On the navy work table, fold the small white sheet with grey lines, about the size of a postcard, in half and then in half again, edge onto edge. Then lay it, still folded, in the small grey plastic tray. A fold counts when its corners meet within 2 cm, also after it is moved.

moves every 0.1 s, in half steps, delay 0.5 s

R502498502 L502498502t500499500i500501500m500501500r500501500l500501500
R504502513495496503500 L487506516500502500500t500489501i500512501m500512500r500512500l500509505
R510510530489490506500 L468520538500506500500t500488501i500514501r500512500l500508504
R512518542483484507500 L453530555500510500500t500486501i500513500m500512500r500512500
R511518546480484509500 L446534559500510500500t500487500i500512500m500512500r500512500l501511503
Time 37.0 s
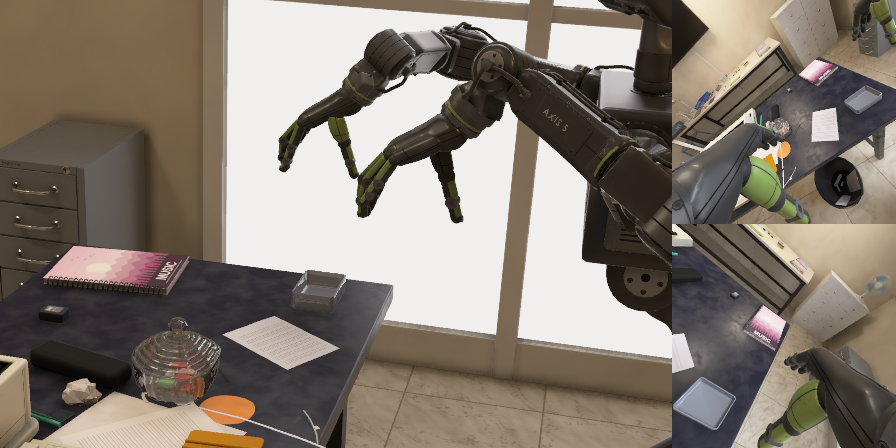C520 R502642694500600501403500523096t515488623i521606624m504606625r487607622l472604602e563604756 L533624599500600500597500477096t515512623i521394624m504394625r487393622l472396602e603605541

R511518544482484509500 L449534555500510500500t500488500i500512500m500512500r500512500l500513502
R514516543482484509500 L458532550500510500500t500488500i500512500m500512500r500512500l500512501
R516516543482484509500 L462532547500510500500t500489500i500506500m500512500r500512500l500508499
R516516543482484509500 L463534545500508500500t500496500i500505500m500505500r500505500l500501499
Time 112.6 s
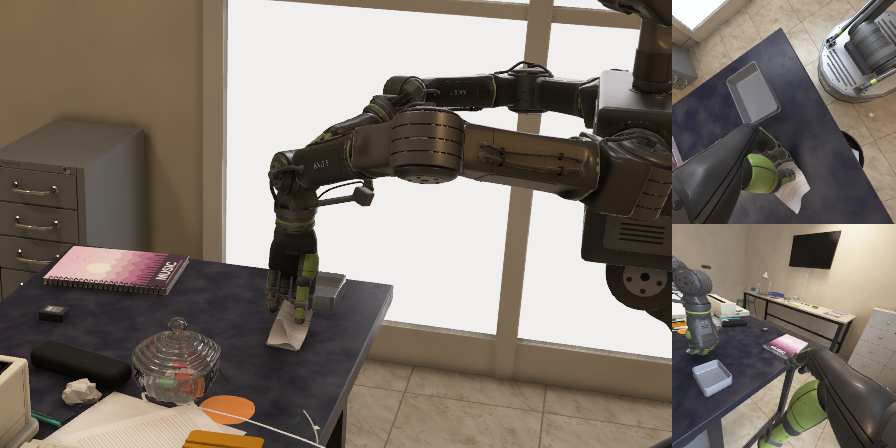C520 R511658729488584446406474480096t515488623i521606624m504606625r487607622l472604602e605630798 L497684640498581442496442419000t515462626i522448626m505450627r487453622l472451609e537602594

L500500498534482505500
L501502496534482505500e527520454
L501504496533484507500
L501504496533484507500
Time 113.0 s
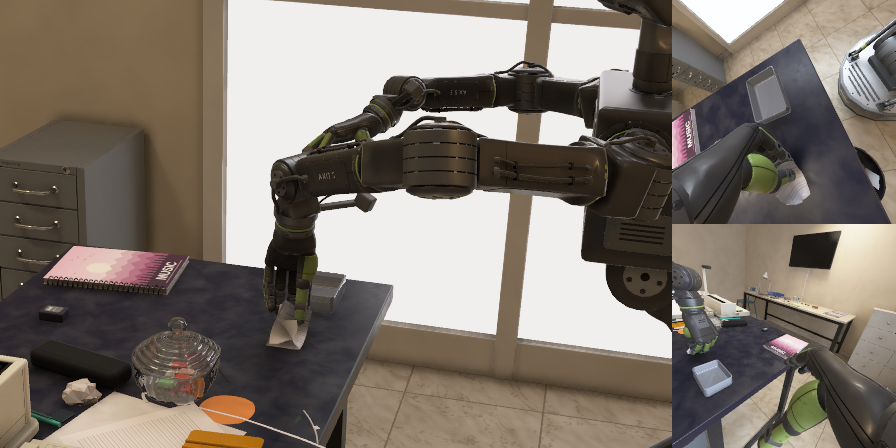C520 R511658729488584447406474480096t515488623i521606624m504606625r487607622l472604602e605630798 L497683640499592461508461408000t515462626i522448626m505451627r487453622l472451609e542605581

L501504496534484505500
L503506494534484505500
L503508496533484507500
L502506498535484507500
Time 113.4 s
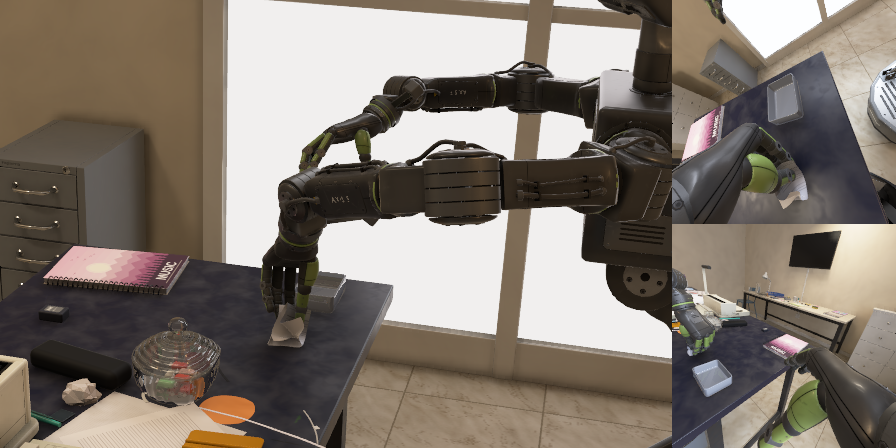C520 R511658729488584447406474480096t515488623i521606624m504606625r487607622l472604602e605630798 L496684641498599484521485403000t515462626i522448626m505451626r487453622l472451609e548610571

L503506496536484505500
L503506496534484505500
L505506497533484507500
L505508497533484507500
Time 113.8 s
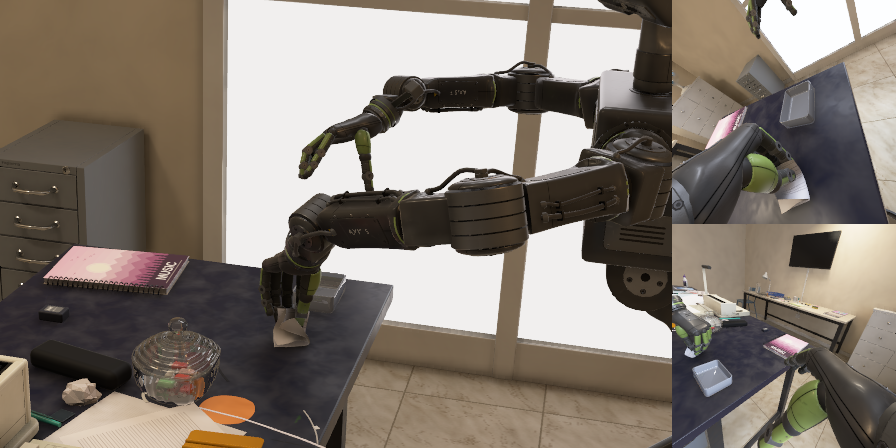C520 R511658729488584447406474480096t515488623i521606624m504606625r487607622l472604602e605630798 L496684641494600508533509406000t516462626i523447626m505450627r487453622l472451609e555616562

L505508497533484507500
L505508497532484505500
L505506497520490503500
hold
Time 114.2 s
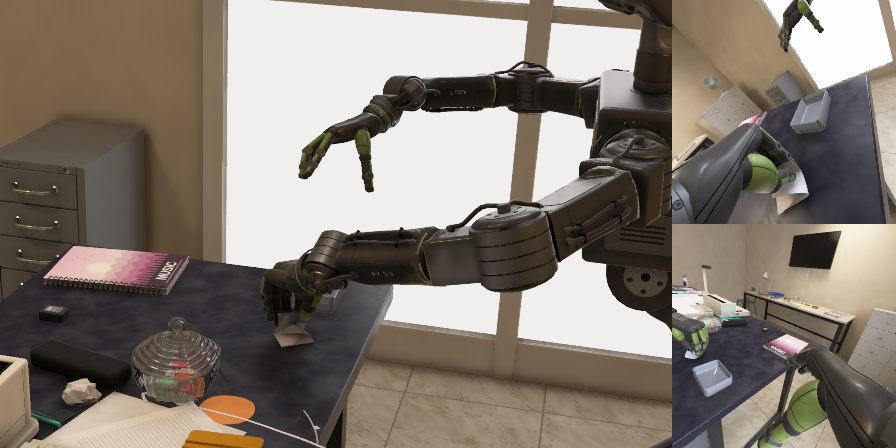C520 R511658728488584447406474480096t515488623i521606624m504606625r487607622l472604602e605630798 L495685641487594531543534416000t516462626i523447626m505450627r487453622l472451609e562625556

L502502502
hold
L502502502500500500500
L504502503496500497500
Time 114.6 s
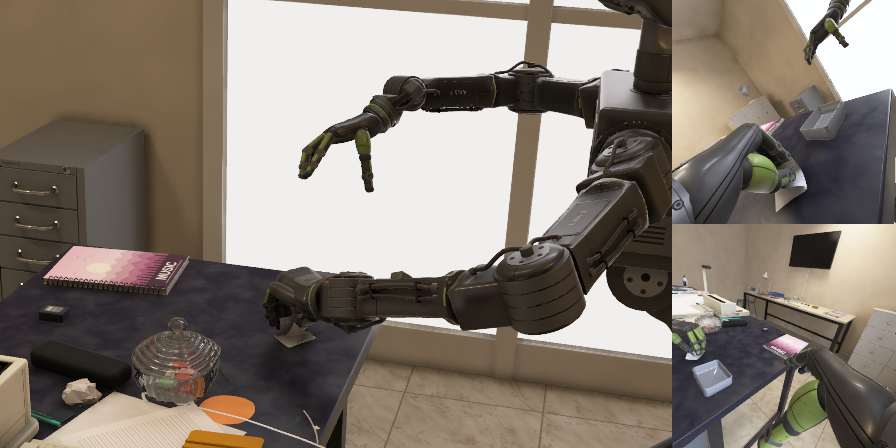C520 R511658728488584447406474480096t515488623i521606624m504606625r487607622l472604602e605630798 L495685640478584550551553432000t516462626i523447626m505450627r487453622l472451609e570634553

L504502501491498495500
L504504501487498494500
L504506499485498492500
L504506499489498494500m500508496
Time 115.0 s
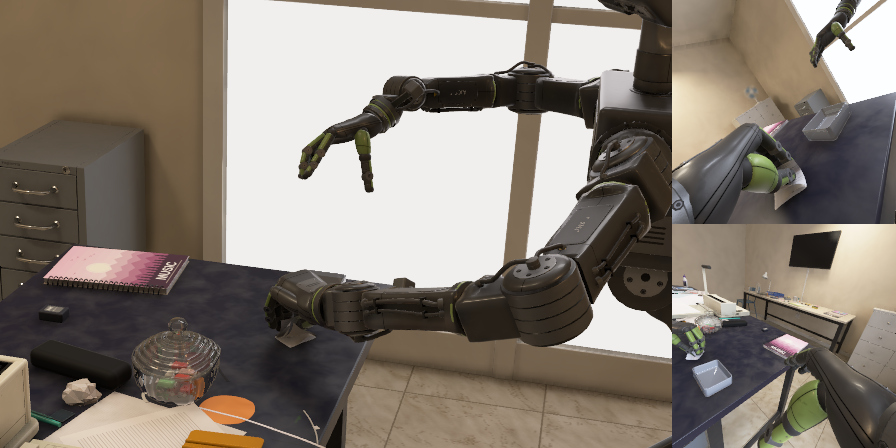C520 R511658728488584447406474480096t515488623i521606624m504606625r487607622l472604602e605630798 L495685640477583550551554433000t516462626i523447626m505450627r487453622l472451609e570635553

hold
hold
hold
L506504501489500492500
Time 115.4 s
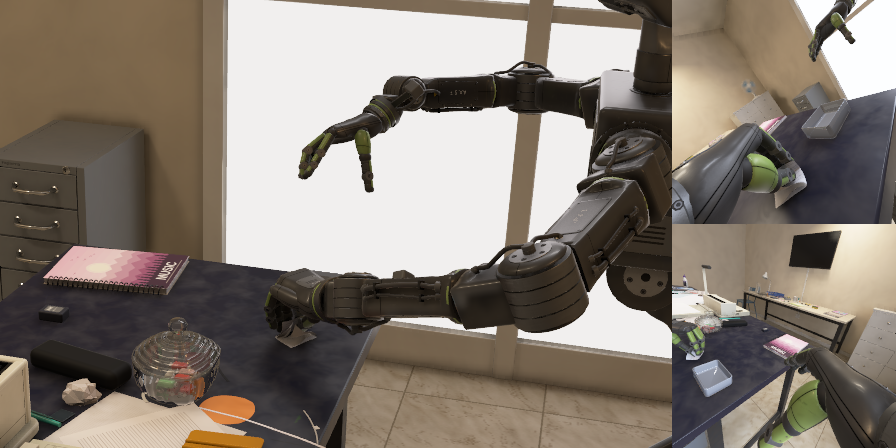C520 R511658729488584447406474480096t515488623i521606624m504606625r487607622l472604602e605630798 L496686640480588543554547430000t516462626i523447626m505450627r487453622l472451609e567629553

L508504499480500487500t501486495i498506497m500504497r500497500l499496501e474450514
L509504497476500486500t500498497i498497499m500494499r500491500l499492501
L509504495472498484500t500507499i499489500m500489500r500488500l499486501e470438524
L507500493470498483500t500510499i500490499m500489499r500487499l501486500e469444528
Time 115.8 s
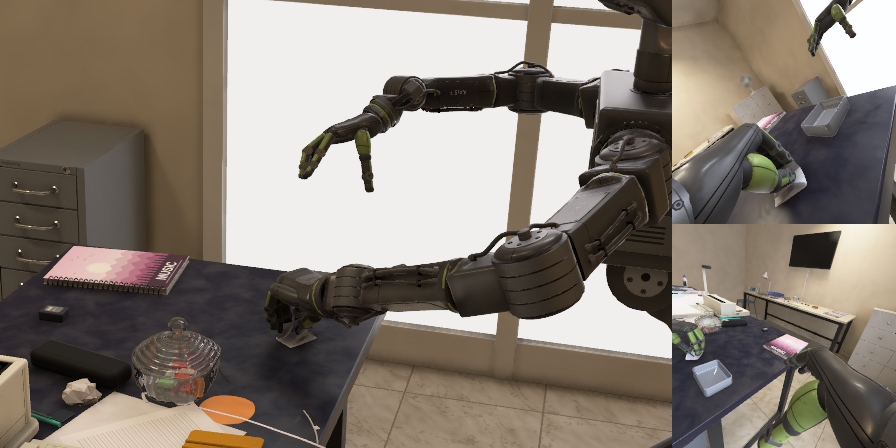C520 R511658729488584447406474480096t515488623i521606624m504606625r487607622l472604602e605630798 L496686640481589542555545430000t516462626i523447626m504450627r487453622l472451609e567627553

L505498493474498488500t500511500i500491499m500491499r500491499e479464521
L505498495479498491500t499509500i500497499m500496499l501496499e488482512
L502498498487500494500t499507501
L500500500493500495500i500501500
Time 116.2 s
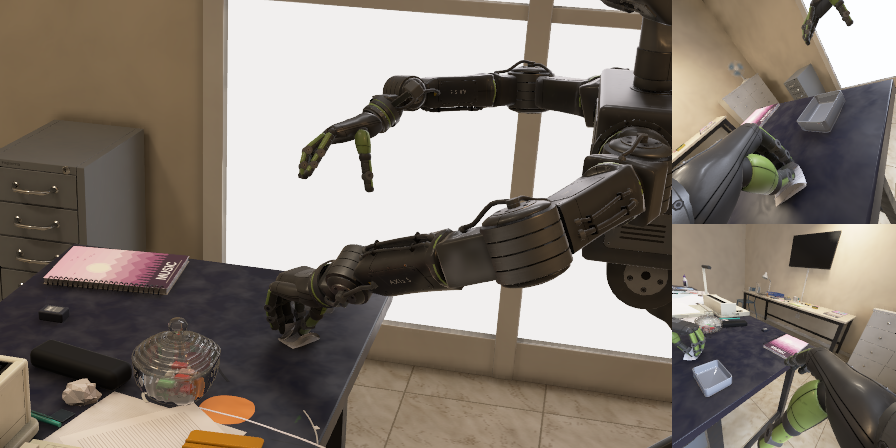C520 R511658728488584447406474480096t515488623i521606624m504606625r487607622l472604602e605629798 L498687639490596527560528425004t515462624i521443626m504444626r487445622l471443610e561615557

L500498500496500497500e495504503
hold
Lt500500501
L502500500500500500500
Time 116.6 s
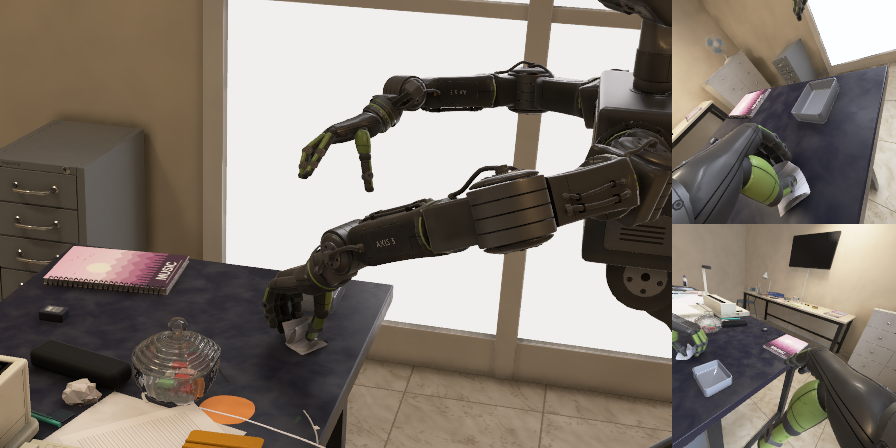C520 R511658728488584447406474480096t515488623i521606624m504606625r487607622l472604602e605630798 L498687637498599511562511422022t515473624i521435625m504436625r487436621l472434609e558610560

Lt500499500
L502498500
L502496500t501499500e503508496
L504492501t501499500e505512495
